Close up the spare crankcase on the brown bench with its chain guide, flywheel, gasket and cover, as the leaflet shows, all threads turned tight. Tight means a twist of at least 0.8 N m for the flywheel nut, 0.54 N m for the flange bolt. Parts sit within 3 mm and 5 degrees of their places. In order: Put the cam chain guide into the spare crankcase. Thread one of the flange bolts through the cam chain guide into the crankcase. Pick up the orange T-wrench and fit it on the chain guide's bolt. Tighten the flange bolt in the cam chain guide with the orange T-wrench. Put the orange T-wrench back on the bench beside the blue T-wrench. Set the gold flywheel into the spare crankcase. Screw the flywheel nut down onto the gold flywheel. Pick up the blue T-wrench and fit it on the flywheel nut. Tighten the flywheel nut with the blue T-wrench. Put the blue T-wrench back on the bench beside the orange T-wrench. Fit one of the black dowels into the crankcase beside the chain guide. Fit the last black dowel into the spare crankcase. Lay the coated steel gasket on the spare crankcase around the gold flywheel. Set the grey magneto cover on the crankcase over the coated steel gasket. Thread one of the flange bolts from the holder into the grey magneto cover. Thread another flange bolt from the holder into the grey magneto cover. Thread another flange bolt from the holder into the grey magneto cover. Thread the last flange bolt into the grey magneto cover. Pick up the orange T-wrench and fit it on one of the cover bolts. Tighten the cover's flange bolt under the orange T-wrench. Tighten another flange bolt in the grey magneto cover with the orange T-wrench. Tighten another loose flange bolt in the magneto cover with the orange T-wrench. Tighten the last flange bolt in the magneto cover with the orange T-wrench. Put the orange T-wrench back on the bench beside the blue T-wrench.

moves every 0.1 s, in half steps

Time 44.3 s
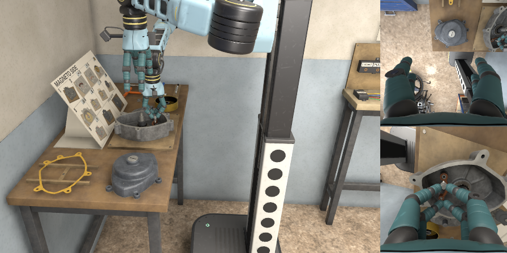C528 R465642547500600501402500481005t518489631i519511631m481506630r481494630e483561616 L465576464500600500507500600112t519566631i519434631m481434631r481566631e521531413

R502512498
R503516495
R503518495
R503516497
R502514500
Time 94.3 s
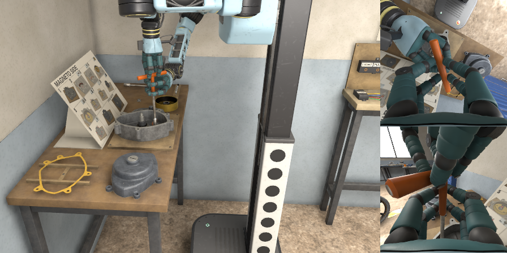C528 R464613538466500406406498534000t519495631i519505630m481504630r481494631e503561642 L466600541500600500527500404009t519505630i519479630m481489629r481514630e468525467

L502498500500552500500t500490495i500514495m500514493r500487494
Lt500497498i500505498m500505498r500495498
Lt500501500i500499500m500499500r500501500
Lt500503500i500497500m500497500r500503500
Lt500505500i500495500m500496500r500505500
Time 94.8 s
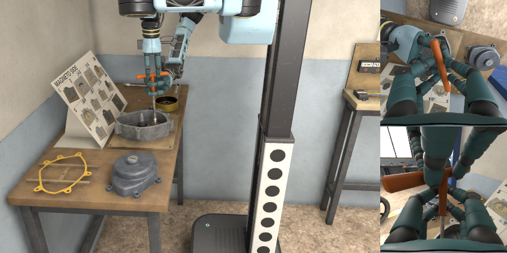C528 R464613538467500406406498533000t519495631i519505630m481504630r481494631e503561642 L466599541500600500514500401014t519507630i519477630m481486630r481516630e468525467

Lt500513501i500493501m500493501r500507501
Rt500513493i500483490m500481489r500520488 Li500496501m500495501r500506501
Rt500512494i500485492m500483491r500519490 Li500501501r500503501
Rt500516492i500479488m500477487r500524486 Li500505500r500499500
L502498498i500508500r500498500
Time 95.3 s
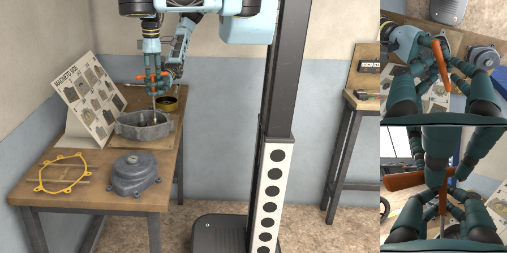C528 R464613538467500406406498533000t519496631i519506630m481504631r481494631e503561642 L466599541500600500514500401028t519519631i519475631m481481630r481521631e468525467

Rm500477486 L502492498
L502474498e501482496
L504458499500492500500e502472498
L504462499500456500500
L504478499500414500500
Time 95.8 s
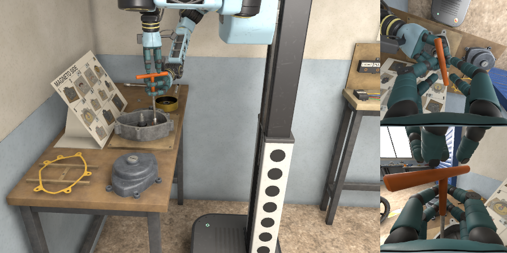C528 R464613538467500406406498533000t519496631i519506630m481504631r481494631e503561642 L466594541500600500521500402023t519520631i519480631m481481630r481520631e468521467

L502492498500384500500
L502498498500372500500
L502498498500368500500
L502498500500366500500
L502498500500366502500
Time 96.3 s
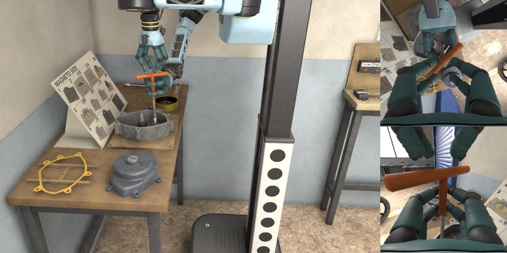C528 R464613538467500406406498533000t519496631i519506630m481504631r481494631e503561642 L466593541500600499594499465023t519520631i519480631m481481630r481520631e468521466

Rt500509495i500487493m500486492r500516492 L502500500500366502500e500498500
Rt500502498i500497498m500496497r500506497 L502500500500366502500
Rt500501499i500499499m500497498r500504498 L502500500500366500500
Rm500497498 L502498500500366500500
Rt500508497i500490495m500488494r500513494 L503498497500366500500
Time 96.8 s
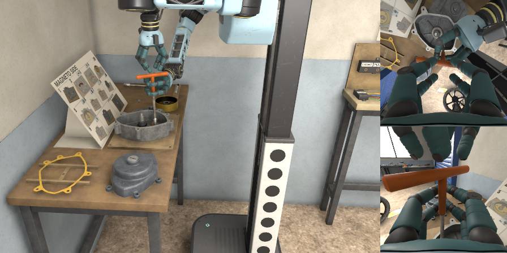C528 R464613538467500406406498533000t519494631i519507630m481506631r481493631e503562642 L466593541500600499587500550023t519520631i519480631m481481630r481520631e468522467

Rt500514493i500481489m500479488r500521488 L503500497500366502500
Rt500515492i500478488m500477487r500524486 L503500497500368502500e500494500
Rm500477487 L502500500500368500500
Ri500479488 L502498500500374500500
Rt500514492i500479488 L502500500500410500500
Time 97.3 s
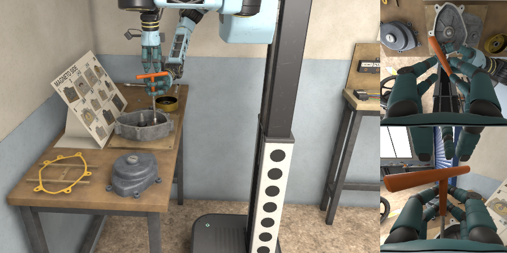C528 R464613538467500406406498533000t519496630i519506630m481505630r481494631e503561642 L466593541501600500499500600023t519520631i519480631m481481630r481520631e468521466

Rt500515492i500478488r500524486 L502498500500452500500
hold
Rm500477486 L502498498500496500500
Rt500508496i500487493m500486492r500515492
Rt500502499i500497499m500496498r500505498 L503500497
Rt500501499i500498499m500497498r500503498
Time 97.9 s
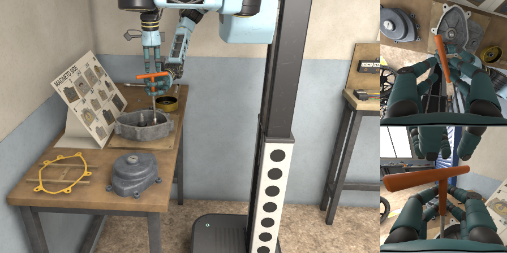C528 R464613538467500406406498533000t519495630i519507630m481506631r481494631e503561642 L466593541501600500486500599023t519520631i519480631m481481630r481520631e468521466

Rt500501499i500498499m500497498 L500504500500486502500
L494512501500460502500
L492522502500450500500
L496526499500464500500
L500526498
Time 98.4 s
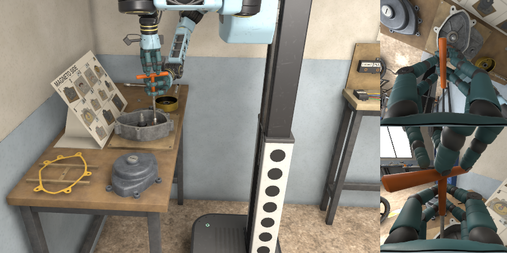C528 R464613538467500406406498534000t519494630i519508630m481506630r481493631e503561642 L465597541500600500464500593023t519520631i519480631m481481630r481520631e468523467

Rt500507497i500489495m500488494r500512494 L502522498
Rt500513493i500481489m500480488r500521488 L502514500t500495500i500505500m500504500r500496500
Rt500515492i500479488m500477487r500523487
Ri500479488r500523487 Lt500495500i500505500
Lt500495500i500505500m500504500r500496500
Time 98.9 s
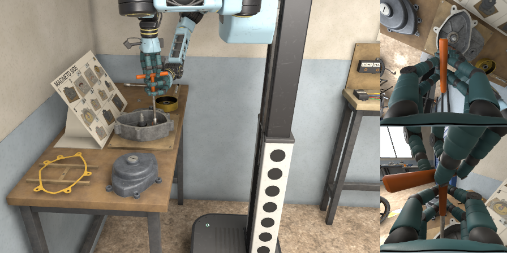C528 R464613538467500406406498533000t519496630i519506630m481505630r481494630e503561642 L465599541500600500463500593012t519514631i519485631m481485630r481516631e467524467

Lt500495500i500505500r500496500
Lt500501500i500499500m500503501
Rt500515493i500478488m500477487r500524487 Lt500501500i500499500m500499501r500496501
Lt500495498i500507497m500505498r500496498
L502500498500498500500t500488496i500517493m500514494r500487494
Lt500483492i500525488m500522488r500479488
L503500497500524500500i500525487m500523488r500478488
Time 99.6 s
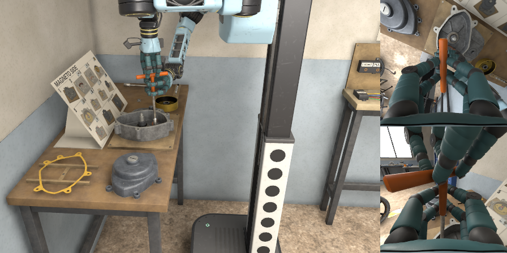C528 R464613538467500406406498533000t519496630i519506630m481505630r481495631e503561642 L465599541500600500463500593009t519512631i519487631m481487631r481512630e468524467

L506500499500570500500i500524488m500522489r500479489
L506500499500612500500
L506500499500634500500
L505500497500642500500
L505500497500644500500e500494502
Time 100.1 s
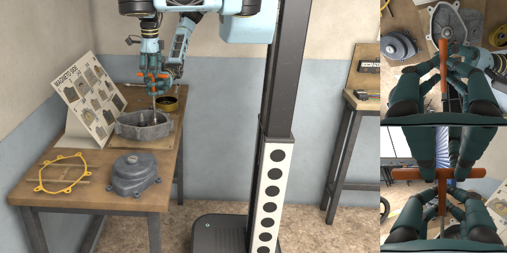C528 R464613538466500406406498534000t519496630i519506630m481505630r481494631e503561642 L465599541500600500534500594008t519511630i519487631m481488630r481512630e467524467

L505500497500644500500
L505500497500644500500
L505500497500644498500
L503500497500646498500
L503500497500646500500e500492500
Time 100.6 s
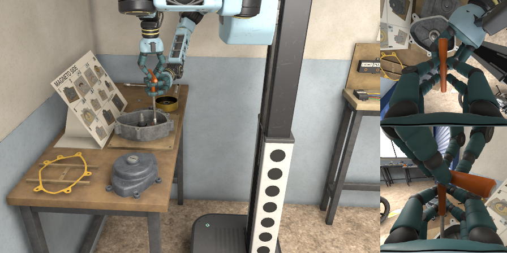C528 R464613537466500406406498534000t519496631i519506630m481505630r481494631e503562642 L466600541500600500599500516008t519511630i519487631m481488630r481512630e468523467

L503500497500644500500
L503500497500644500500
L502500498498644500500
L502500498498644500500
L502500498500644500500
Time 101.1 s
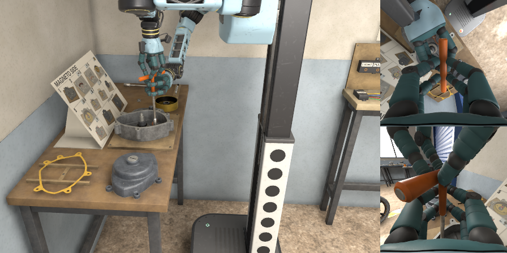C528 R464613538466500406406498534000t519496630i519506630m481505631r481494631e503561642 L466600541500600500570500429008t519511630i519487631m481488630r481512630e467522468

L502500498500620500500
L502500498500574500500
Lt500492497i500513495m500511496r500489496
L502500500500510502500t500499500i500499500m500499500r500499500
Lt500502500i500498500m500498500r500502500
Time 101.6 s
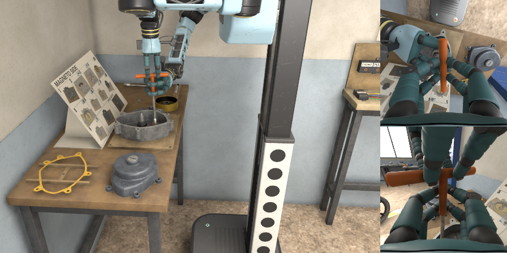C528 R464613538466500406406498534000t519496630i519506630m481505631r481495631e503561642 L466599541500600500513500401009t519511630i519486631m481487631r481512630e468522467

Lt500504500i500496500m500496500r500504500
L502500498t500512500i500491500m500490500r500511500
Lt500516500i500485499m500485500r500516500
Lt500512500i500489499m500489500r500512500
Li500494500r500507500
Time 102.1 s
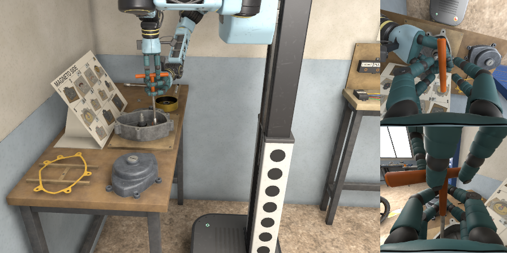C528 R464613538467500406406498533000t519496630i519506630m481505631r481495631e503561642 L466600541500600500513500401037t519527631i519473631m481474631r481526631e468522467

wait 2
L502498500
L502496500
L502484500
L504466499
L503458497500474500500
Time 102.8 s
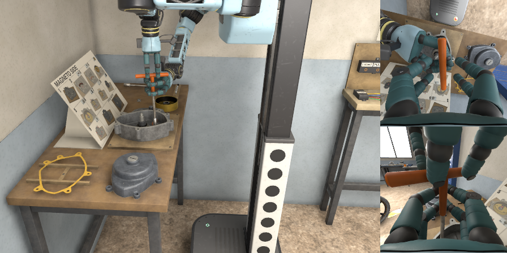C528 R464613538467500406406498533000t519496630i519506630m481505631r481495631e503561642 L466597541500600500513500401041t519528631i519471631m481472631r481528631e468521467

L503468497500430500500e502480500
L502486498500390500500e501486504
L502496500500368500500
L502498500500360500500
L502498500500358500500
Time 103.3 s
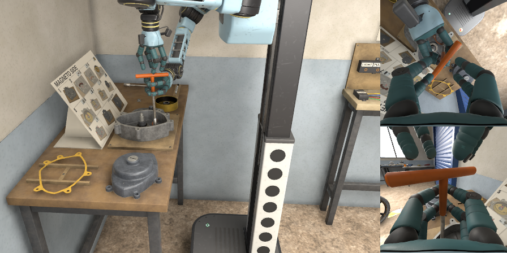C528 R464613538467500406406498533000t519496630i519506630m481505631r481495631e503561642 L466593541500600500576500434041t519528631i519471631m481472631r481528631e468518467

L502500500500358500500
L502500498500358500500e500498500
L502500498500356500500
L502498498500356500500
L504500499500358500500
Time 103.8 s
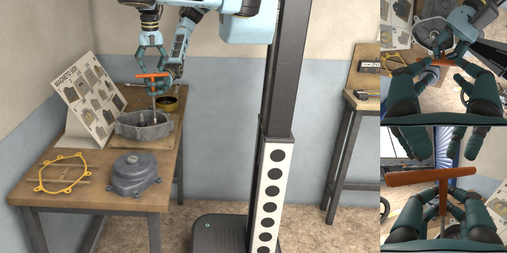C528 R464613538467500406406498533000t519496630i519506630m481505631r481495631e503561642 L466593541500600499594500533041t519528631i519471631m481472631r481528631e468518467

L504500499500358500500e500492502
L504500499500358502500
L502498500500358502500
L502498500500358502500
L502498498500358500500
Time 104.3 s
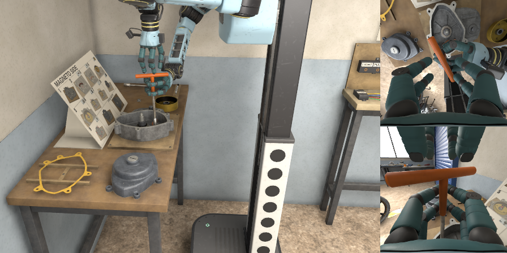C528 R464613538467500406406498533000t519496630i519506630m481505631r481495631e503561642 L466594541500600500529500596041t519528631i519471631m481472631r481528631e468517467

L502498498500356500500
L502500498500356500500
L502500500500358500500
L504500499500358500500e500492502
L504498499500358500500
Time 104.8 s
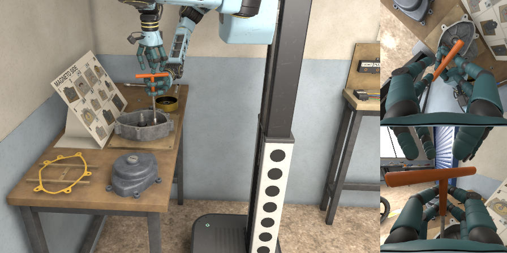C528 R464613538467500406406498533000t519496630i519506630m481505631r481495631e503561642 L466594541500600500425500566041t519528631i519471631m481472631r481528631e468517467

L502498500500358500500
L502500500500358500500
L502500498500358500500
L502500498500358500500
L502498498500358500500e501492504
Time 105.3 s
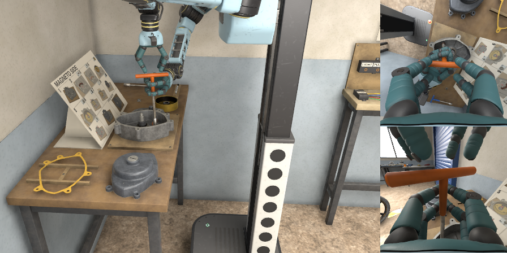C528 R464613538467500406406498533000t519496630i519506630m481505631r481495631e503561642 L466594541500600500405500468041t519528631i519471631m481472631r481528631e468516467

L502498500500356500500
L504498499500356500500
L504500499500382500500
L504500499500428500500
L502500500500468500500
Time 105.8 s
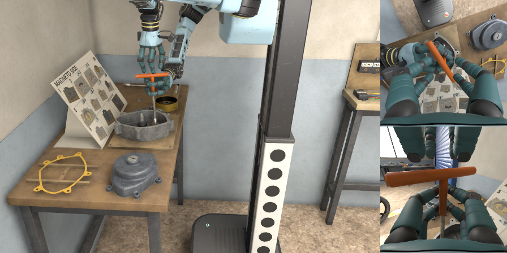C528 R464613538467500406406498533000t519496630i519506630m481505631r481495631e503561642 L466594541500600500468500405041t519528631i519471631m481472631r481528631e468515468

hold
hold
hold
L502508500500502500500
L502518500
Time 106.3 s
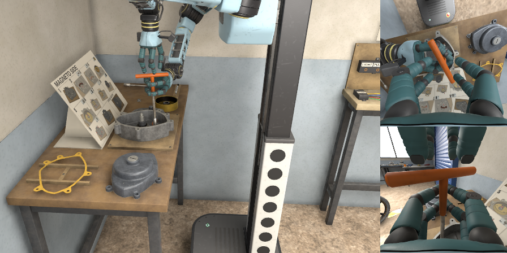C528 R464613538467500406406498533000t519496630i519506630m481505631r481495631e503561642 L466594541500600500471500404041t519528631i519471631m481472631r481528631e468515468

L502526500
L502528500
L502524500
L502518500t500496500i500505500m500505500r500496500
hold
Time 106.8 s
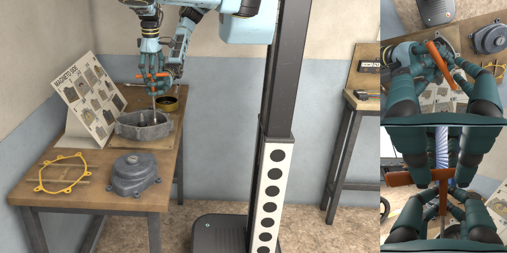C528 R464613538467500406406498533000t519496630i519506630m481505631r481495631e503561642 L466599541500600500471500404037t519526631i519473631m481474631r481527631e468518469

Lt500496500i500505500r500496500
L502500498t500496500i500505500m500505500r500496500
Lt500496501i500500499r500496501
Lt500496501i500499500m500504501r500496501
Lt500496500m500504500r500496500
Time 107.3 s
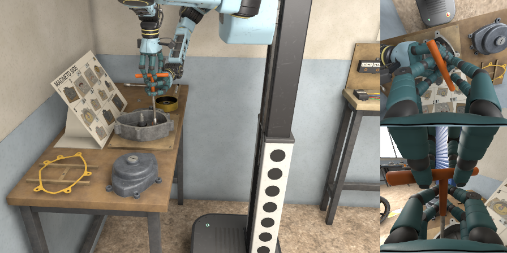C528 R464613538467500406406498533000t519496630i519506630m481505631r481495631e503561642 L466600541500600500471500404029t519521631i519476631m481479631r481522631e468518469

Lt500494500m500505500r500494500
Lt500494500m500506500r500494500
Lt500495500m500505500r500500499
Lt500495500m500505500r500502500
Lt500495500m500505500
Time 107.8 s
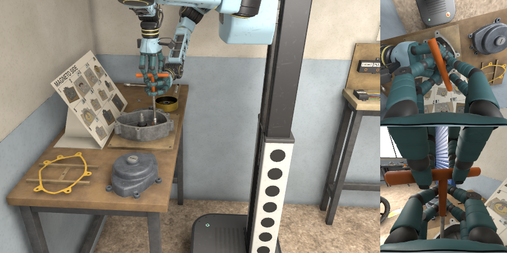C528 R464613538467500406406498533000t519496630i519506630m481505631r481495631e503561642 L466600541500600500471500404021t519512631i519475631m481487631r481520631e468518469

Lt500495500m500505500r500501500
Rt500514492i500479488m500478487r500523486 Lt500495500m500505500
Rt500515492i500478488m500477487r500524486 Lt500495500m500505500
Rm500477486 Lt500499499i500503499m500503499r500497499
Lt500494497i500512497m500511495r500487496
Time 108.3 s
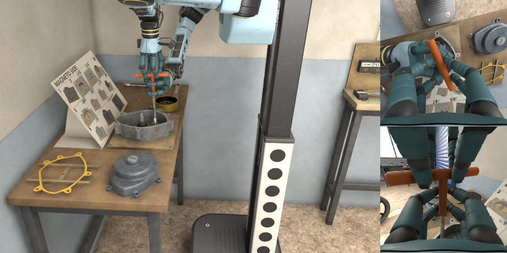C528 R464613538467500406406498533000t519496630i519506630m481505631r481495631e503561642 L466600541500600500471500404015t519507631i519476631m481491632r481520631e468518469

Ri500478487 Lt500489493i500521493m500519489r500478491
L504500499500508500500t500486492i500523491m500523486r500475489
L504500499500546500500i500521492
L503498497500592500500i500520492r500477490
L503498497500624500500e500498500
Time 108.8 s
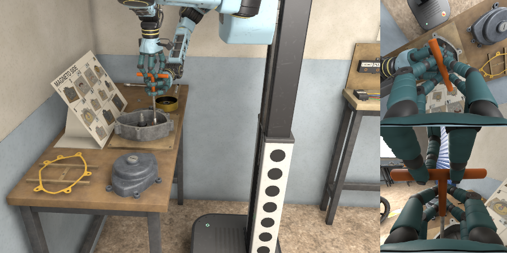C528 R464613538467500406406498533000t519496630i519506630m481505631r481495631e503561642 L466600541500600500442500418009t519505630i519480630m481492631r481517630e468518469

L503500497500638500500t499488494
L503500497500642500500
L504500499500642500500
L503498497500642500500
L502500498500642500500
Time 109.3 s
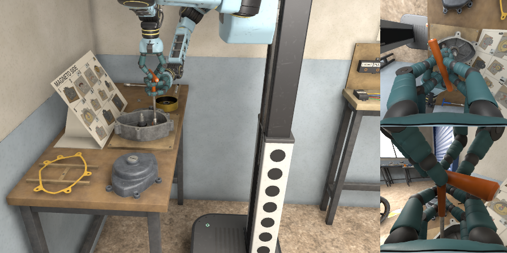C528 R464613538466500406406498534000t519496630i519506630m481505631r481495631e503561642 L466600541500600500400500508009t519506630i519480630m481492631r481517630e467518469

L502500498500644500500e500496502
L502500498500644500500
L504500499500642500500
L504500499500642502500
L503500497500642502500
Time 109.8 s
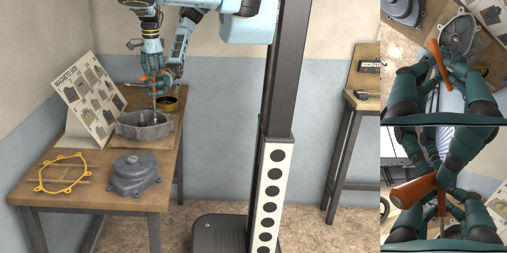C528 R464613537466500406406498534000t519496630i519506630m481505631r481495631e503562642 L466600541500600500457500590009t519506630i519480630m481492631r481517630e467518469

L502500498500642500500
L502500498500642500500
L502500498500644500500
L503500497500644500500e500500500
L503500497500644500500
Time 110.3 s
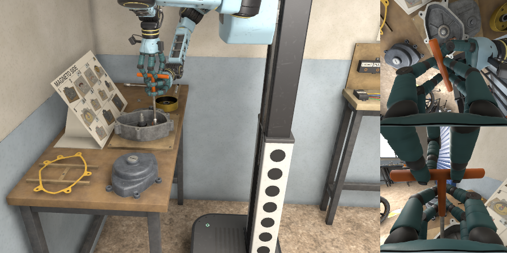C528 R464613537466500406406498534000t519496630i519506630m481505631r481495631e503562642 L466600541500600500557500582009t519506630i519480630m481492631r481517630e467519469

L503500497500642500500
L502500498500642500500
L502500498500642500500
L502500500500642500500e500496500
L502500500500642500500
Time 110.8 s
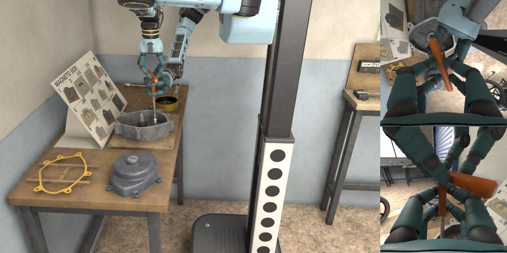C528 R464613537466500406406498534000t519496630i519506630m481505631r481495631e503562642 L466600541500600499600500493009t519506630i519480630m481492631r481517630e467519469

L504500499500644500500
L504500499500644500500
L503500497500642500500
L502500498500642500500
L502500498500634500500
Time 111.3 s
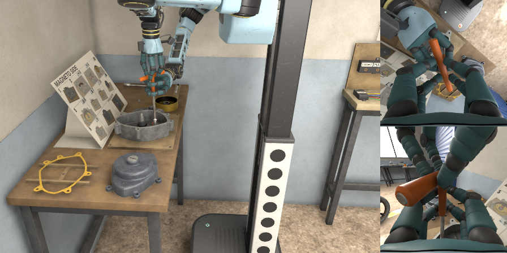C528 R464613538466500406406498534000t519496630i519506630m481505631r481495631e503561642 L466600541499600500544500410009t519506630i519480630m481492631r481517630e467519469

L502500500500596500500
L502500500500552500500t500491496i500515495m500518491r500483494
L502498500t500497498i500505498m500506497r500494498
Lt500501500i500499500m500499500r500501500
Lt500503500i500497500m500497500r500503500
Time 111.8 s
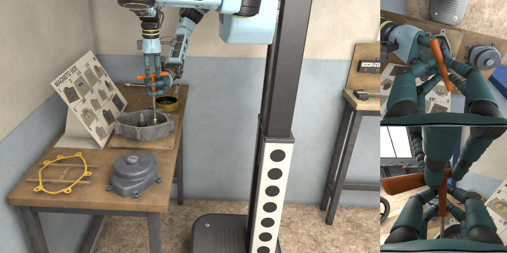C528 R464613538466500406406498534000t519496630i519506630m481505631r481495631e503561642 L466600541499600500513500401012t519507630i519479630m481490631r481518631e467519469

Lt500505500i500495500m500496500r500505500
Lt500513500i500493500m500490499r500507500
Lt500511501i500494501m500491500r500504501
Lt500507501i500499501m500494500r500499500
Li500504500r500496500
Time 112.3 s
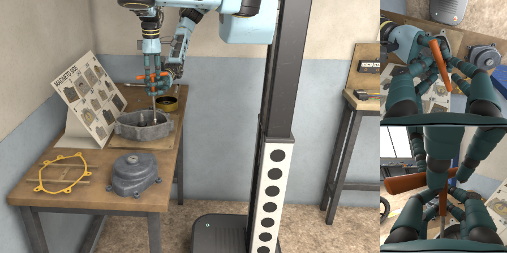C528 R464613538466500406406498534000t519496630i519506630m481505631r481495631e503561642 L466600541499600500513500401031t519519631i519473631m481480631r481523631e467519469

L502498498i500508500
L502492498
L504474499e502484500
L504460499500494500500e503476497
L504462499500456500500i500502500e503476497
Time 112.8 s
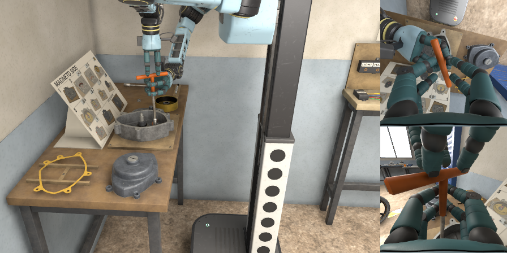C528 R464613538467500406406498533000t519496630i519506630m481505631r481495631e503561642 L466597541499600500513500401024t519520631i519480631m481480631r481520631e468517468

L502476498500414500500i500501500e502488500
L502490500500384500500e500494502
L502498500500372500500e500494502
L502500500502368500500
L502500498502366500500
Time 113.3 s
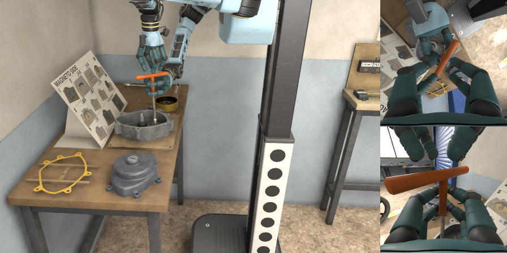C528 R464613538467500406406498533000t519496630i519506630m481505631r481495631e503561642 L466594541500600500584500446023t519520631i519480631m481480631r481520631e468515469

L502500498500366500500
L502500498500366500500
L504498499500366500500e500492502
L504498499500366500500
L504498499500366500500
